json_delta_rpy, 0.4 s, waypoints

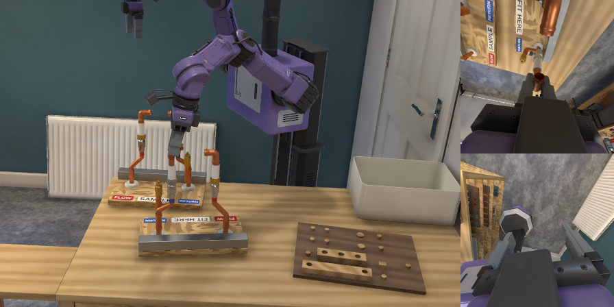R 421 -409 422, 0 0 -100, 0 -100 0, 94. L 597 435 294, 19 -8 -98, 36 93 0, 19. Base. Camera 1100 1671 878, -44 -80 -41, -89 46 4

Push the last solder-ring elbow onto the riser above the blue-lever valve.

{"right": {"position": {"x": -0.5, "y": 0.0, "z": 0.2}}, "left": {"position": {"x": -0.7, "y": 1.0, "z": -18.8}, "rotation": {"roll": 0.0, "pitch": -0.1, "yaw": 0.0}, "grip": 0.00}, "base": {"forward": 0.0, "left": -0.1, "turn_left": 0.0}}
